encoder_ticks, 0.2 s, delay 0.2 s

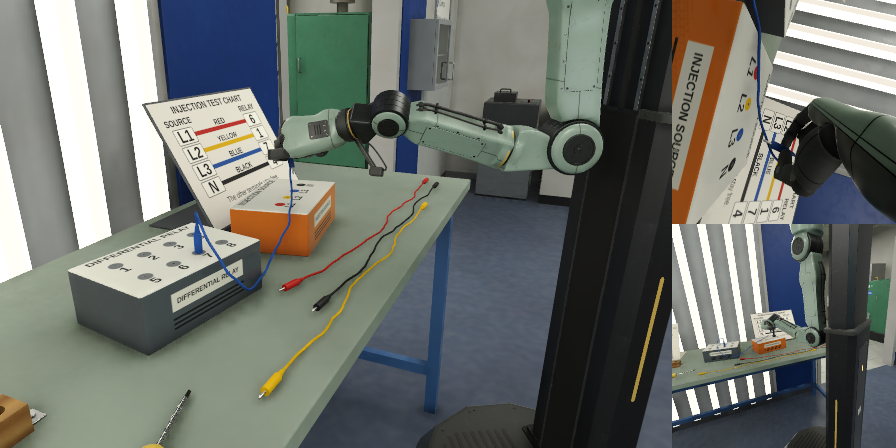R joints 8 -12 118 -34 -39 -37, 558 -187 164, 33 -85 -41, 94 34 7, 0, tips 21 44 127, 26 67 130, 8 54 76, -14 51 67. Torso joints 754. Base. Camera 584 905 400, -11 -93 -34, -99 12 0
2141,1911,3388,1661,1605,1623,0,21,44,127,26,67,130,8,54,76,-14,51,67,754,0,0,2048

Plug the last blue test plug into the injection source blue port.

2141,1907,3358,1632,1635,1655,0,25,64,116,29,47,117,8,54,76,-13,51,68,754,0,0,2048
